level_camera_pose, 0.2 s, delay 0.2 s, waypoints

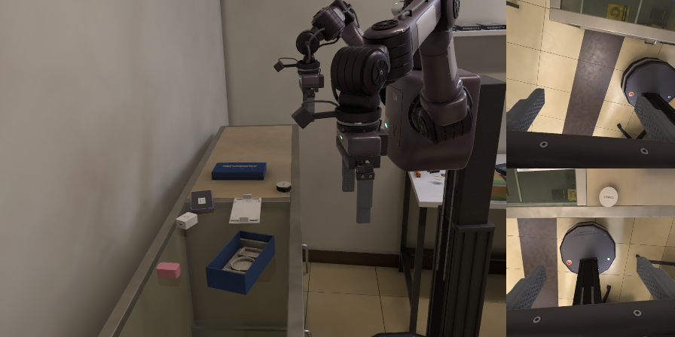R 152 329 1357, 0 100 0, 1 0 100, 110. L 152 313 681, 0 100 0, 1 0 100, 110. Base. Camera 605, -2 35 94, 100 5 0
R538582589500600500501500600110 L538578420500600500501500600110 B500500500

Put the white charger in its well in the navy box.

B567587443
